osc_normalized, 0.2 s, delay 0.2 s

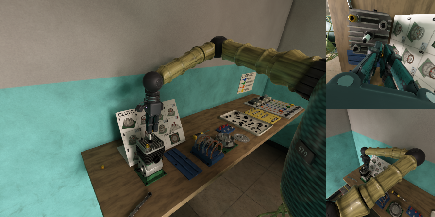R 646 -261 244, 1 0 -100, 65 -76 1, 8. Base. Camera 453 347 642, 21 -89 -41, -97 -24 4

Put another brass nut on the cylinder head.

[0.004, -0.004, -0.045, 0.000, 0.000, 0.000, 0.99, 0.000, 0.000, 0.000]
